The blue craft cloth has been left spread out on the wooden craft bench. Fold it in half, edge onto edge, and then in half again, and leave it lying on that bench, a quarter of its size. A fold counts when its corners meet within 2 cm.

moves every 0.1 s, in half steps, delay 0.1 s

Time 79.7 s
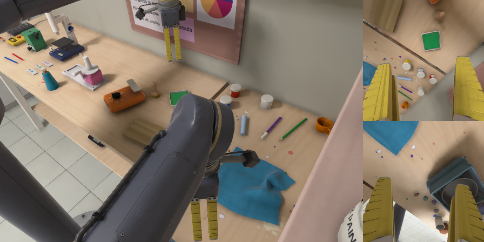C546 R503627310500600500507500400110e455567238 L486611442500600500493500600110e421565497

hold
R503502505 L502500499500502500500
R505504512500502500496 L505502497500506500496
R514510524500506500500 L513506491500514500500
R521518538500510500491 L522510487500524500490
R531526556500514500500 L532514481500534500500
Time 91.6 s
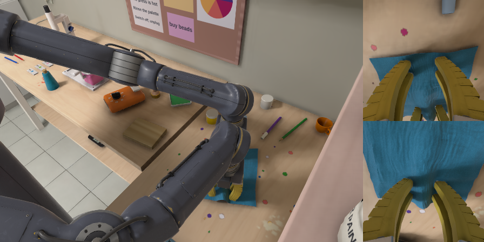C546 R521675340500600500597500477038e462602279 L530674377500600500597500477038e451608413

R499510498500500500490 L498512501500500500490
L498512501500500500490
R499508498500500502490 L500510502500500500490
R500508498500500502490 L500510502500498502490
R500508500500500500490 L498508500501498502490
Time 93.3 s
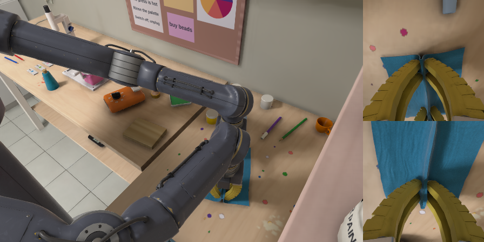C546 R521675340500600500597500478003e461602279 L530675377500600500597500477002e451608413

R502474500 L500478500498500500500
R504452501500502498500 L504454499497500497500
R508434500498498491500 L506436501498498491500
R519424497496492484500 L510424501496492484500
R528426497495486480500 L510426501497488481500
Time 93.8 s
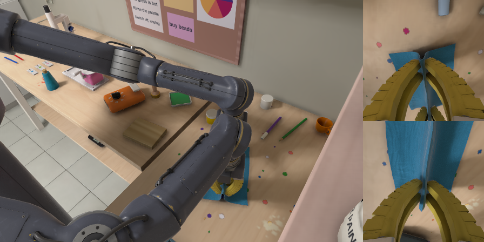C546 R522664340505600499597495478003e463595275 L530665377505600499598495479002e451607420

R536436497497482481500 L512436503497484481500
R532452498498484483500 L513452499496484483500
R525468498499490487500 L513468499497490487500
R515482500498496491500 L510482501500496494500
hold
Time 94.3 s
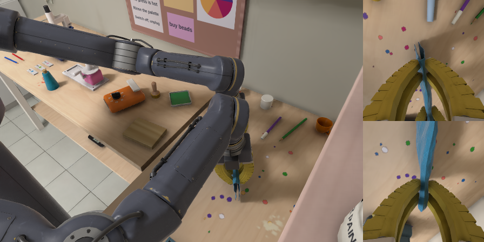C546 R529651339519598498598481490003e464590273 L533652378520598497597480490002e451606427

hold
hold
hold
hold
hold
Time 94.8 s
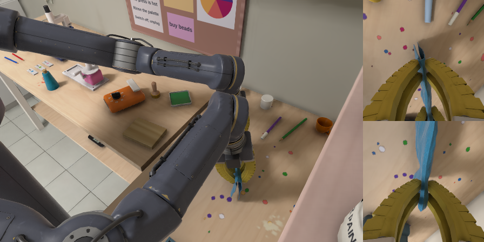C546 R530651339521598497597479490003e464590273 L534651378520598498597480490002e451606427

hold
hold
hold
hold
hold
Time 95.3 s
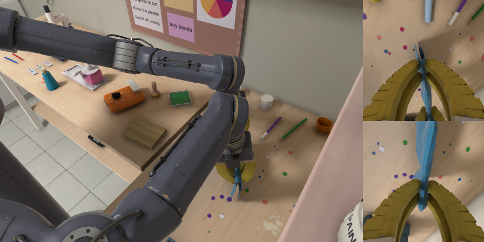C546 R530651339521598497597479490003e464590273 L534651378520598498597480490002e451606427

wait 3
L498500500
R494504500500500498500 L494502499499500498500
R485508502501500494500 L487506501499500496500
R470516503501500490500 L472516503500500494500
R460524504498500485500 L460524504500500494500
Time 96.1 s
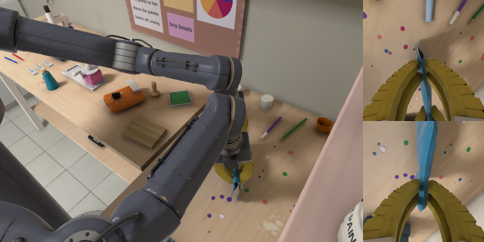C546 R528652340523597498597477490003e463592270 L532652378522597497597478490002e449609430

R447530505497500481500e487520464 L449532505500500494500
R441532505498500477500 L447532507500500492500
R438536507498500475500 L441534505499500489500
R438538507498500475500 L441536505499500489500
R441538505497500472500 L443540506499500489500
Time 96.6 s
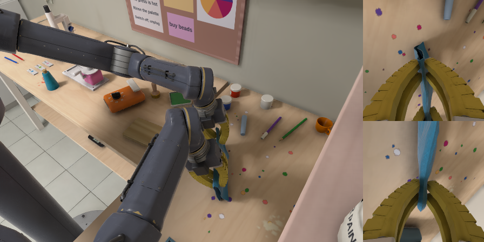C546 R515659341540592496591460490003e460597263 L520659379529596497595471490002e442619440

R443538504495500470500 L447540505499500489500
R449536505497500470500 L453538505499500489500
R462530505497500472500 L466530504498500491500
R477522502497500481500 L479522501498500493500
R487512503499500487500 L490512499499500496500
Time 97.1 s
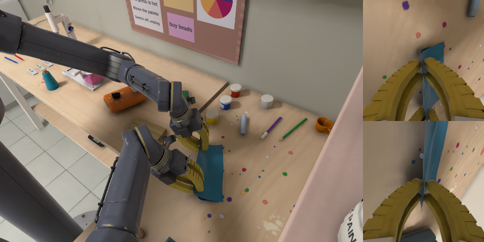C546 R501669342564577494576436492003e454611261 L506669380539592496591460491002e430630449

R496504501500500494500 L496506501
hold
hold
R500500500 L500500500
L500500500500500500533
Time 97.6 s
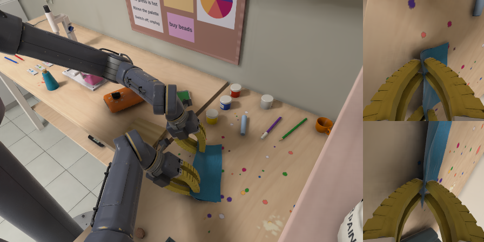C546 R500670343567574493574433492003e453612261 L505670380540591496591459490002e429631450

hold
hold
L500498500
hold
hold
hold
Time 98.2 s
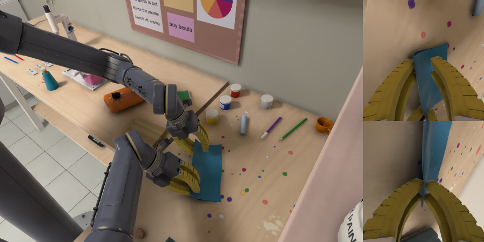C546 R500670343567574493574433492003e453612261 L505670380540591496591459490036e429631450

hold
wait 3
R500500500496498499500 L500498500
R500500500493494496500 L500494500
R500498500489488493500 L496484501
R500496500484484490500 L490472506
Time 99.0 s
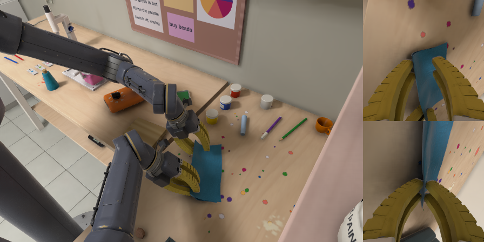C546 R500670342569572493572431498003e453612262 L505668380540591496591459491036e429630450

R502494500477478486500 L487454517500500508500
R501494502469474484500 L490440530502500517513
R502494500461470482500e513484516 L502434548504500526500
R501494502456466480500e515480520 L513438563504500534529
R501492502449466481500e516478525 L526448577503498536500
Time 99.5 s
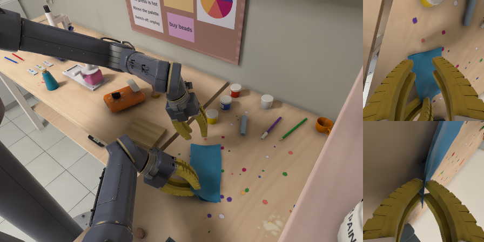C546 R500668343581559492557426536003e456608265 L504654390525597497596475490036e436618456

R501492502446466484500 L535456581504500532540
R503490505445468488500 L541466583503500528500
R502492507443470489500 L541472581502500523521
R503492511442472491500e521470540 L532482562502500517500
R503492513442472491500e521466547 L521490538502500509500
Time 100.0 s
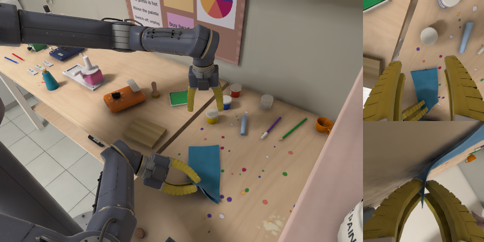C546 R501666344589544491532452581003e461602273 L514646410502600499599498490080e443603458

R504490516442474493500 L510496517501500504500
R506492518439476495500
R507492520440476499500
R507494522439476503500e513470545
R508492525439476503500e510478540
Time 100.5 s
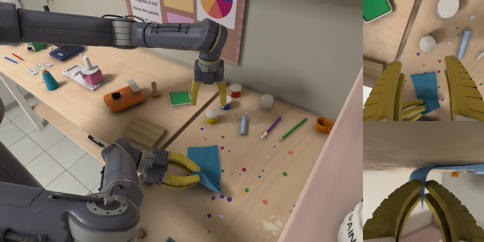C546 R502664349593536491509502600003e465594285 L515645412500600500600500490080e443601458

R509494529439476503500e505488536
R510494532439476505500e504492534
R512494534439478505500e501498529
R509496537441476505500e499502529
R507500539441474505500e502494533
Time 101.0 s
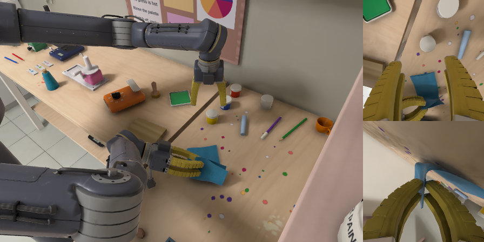C546 R505662358593534491488554584003e466592294 L515645412500600500600500490080e443601458

R506500543441470505500e503486536
R505500545442470508500e502484533
R505504547444468510500e501488527
R505504547446466511500e500490523
R504506550448464511500e502484523
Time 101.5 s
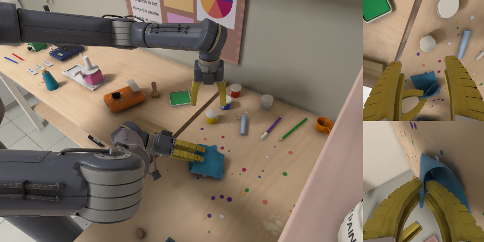C546 R506663369592538498466585540003e466590302 L515645412500600500600500490080e443601458

R502506550451464514500e502484517
R499510545458466518500e504472517
R494514538467470523500e504474509
R491516529479478524500e502484499
R489516518488486524500e503490495
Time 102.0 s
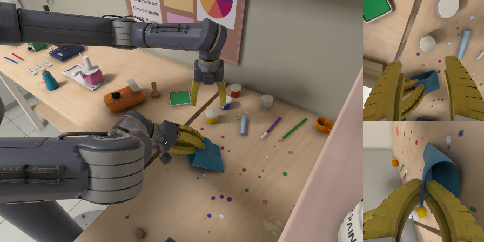C546 R505666380584554507446584498003e467585306 L515645412500600500600500490080e443601458

R491512510493492519500
R494508507497496514500
hold
hold
R498500500
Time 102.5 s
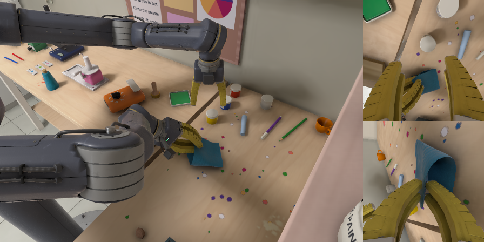C546 R504668382578562509439579494003e467583306 L515645412500600500600500490080e443601458

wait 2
R500498500500496500500
R498498500500492500500
R498498501500488500500
R495500503500486500500
R496502501500486500500
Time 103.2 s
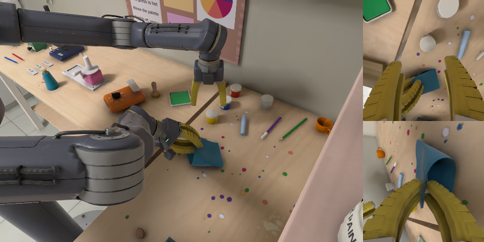C546 R504667382577562513439579490003e467581303 L515645412500600500600500490080e443601458

R496502499500490500500
hold
R500500502500498500500
hold
hold
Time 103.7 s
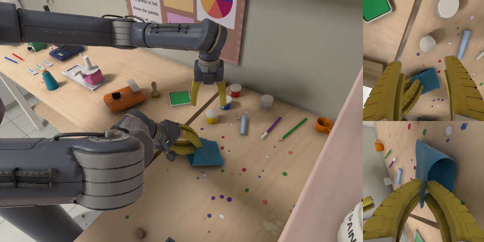C546 R503668382577562518440579486003e468581302 L515645412500600500600500490080e443601458

R500498500500500500527
R500496500
R500494500
R500492500
R500492500
R498492500
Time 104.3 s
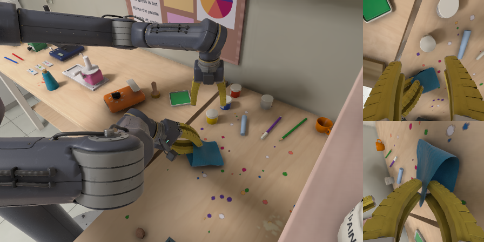C546 R503666382577562518440579486019e468580302 L515645412500600500600500490080e443601458

R490490498
R479482495 L500500498
R462464488 L498502491500498500500
R449446483 L495504478500496500496
R447434474 L490510458500494500500
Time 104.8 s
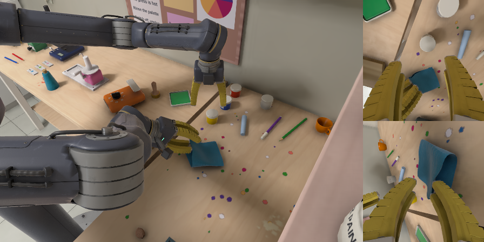C546 R498662381577562518440579486031e468577300 L515645411500600500600500491080e443601457

R453428465500500500525 L487516439500494500492
R461428451 L483524421500490500500e510520459
R468432440500502500540 L483530415500486500490e511524451
R475442428500502500540 L481542413500484500500
R481452421498500500540 L483552421500480500500
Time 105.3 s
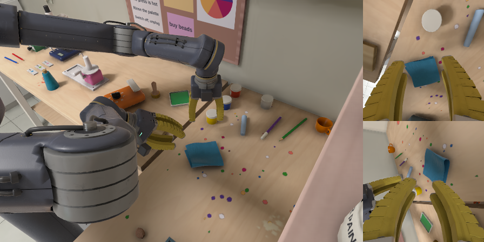C546 R486642369577561519440579486031e469562287 L511651393500600500600500500068e446606447

R487462416498500500540 L484564434500478500500
R488470418500502502540 L488572451500478500500
R494480436500502500540 L493570469500486500500
R496490460500500500533 L497560487500494500497
R499496481 L499544496
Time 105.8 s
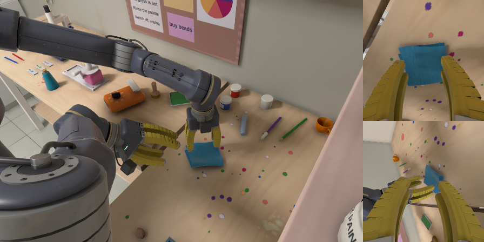C546 R483634350577561518440579486067e467555269 L508668379500600500599500516068e445615437

L500528500
L500516500
L500510500500500498505
L500496500
L500482502
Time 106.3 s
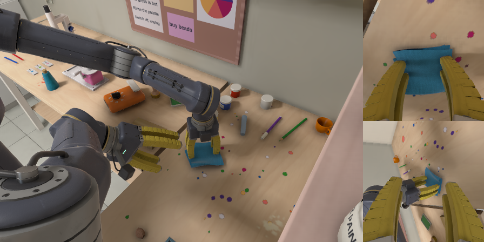C546 R483634348577562518440579486081e466554268 L508673379501600501599499516065e443617436

L500458508e505484512
L502434517500500502509
L504418532
L506414547500500500509
L506418564
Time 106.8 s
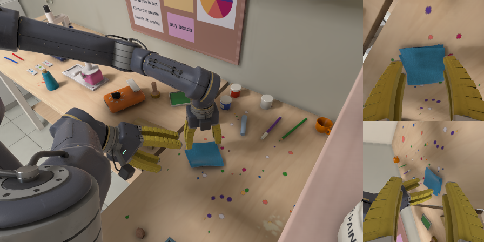C546 R483634348576562518440579486081e466554268 L508659384500600500599499516080e446608444

L506426572500500502505
L506442572500500502500
L506456564
L506470549
L504482532
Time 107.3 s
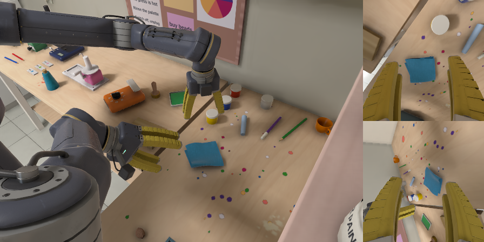C546 R483634348576562518440579486081e466554268 L510643401501600500599499516090e445598457

L502492515
hold
hold
hold
hold
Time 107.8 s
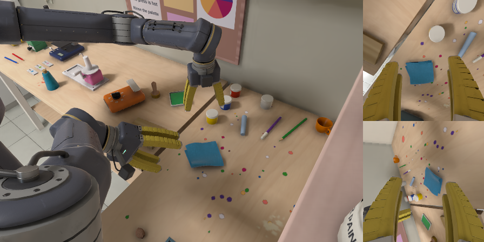C546 R483634348577562518440579486081e466554268 L510641404500600500599500516090e445597458

hold
hold
hold
hold
hold
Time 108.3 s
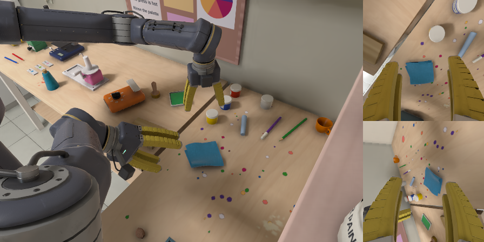C546 R483634348577562518440579486081e466554268 L510641404500600500599500516090e445597458

done
